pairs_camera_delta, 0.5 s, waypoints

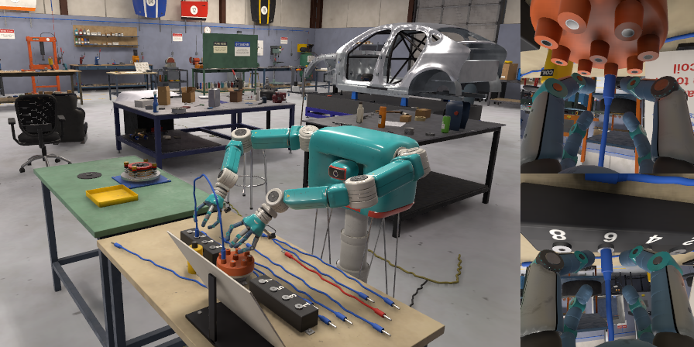R -228 202 1806, -43 85 -30, 16 -25 -95, 47, tips 0 -26 122, 26 0 122, 0 34 123, -33 0 123. L -87 248 1546, -69 72 1, 69 67 -26, 45, tips 0 27 122, 25 0 122, 0 -32 122, -35 0 122. Base. Camera 803, 2 -96 -28

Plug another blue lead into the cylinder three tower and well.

R: position x=+60 y=-26 z=+24 rotation rx=+11.6 ry=-9.4 rz=-3.0 grip=+1 thumb thumb_x=+0 thumb_y=-4 thumb_z=+1 index index_x=+4 index_y=+0 index_z=+1 middle middle_x=+0 middle_y=-3 middle_z=+1 ring ring_x=+3 ring_y=+0 ring_z=+1 | L: position x=+110 y=-12 z=-24 rotation rx=-4.0 ry=+11.9 rz=-7.8 grip=+2 thumb thumb_x=+0 thumb_y=+2 thumb_z=+0 index index_x=+5 index_y=+0 index_z=+0 middle middle_x=+0 middle_y=+1 middle_z=+1 ring ring_x=+4 ring_y=+0 ring_z=+1 | base forward=+0 left=+0 turn_left=+0.0
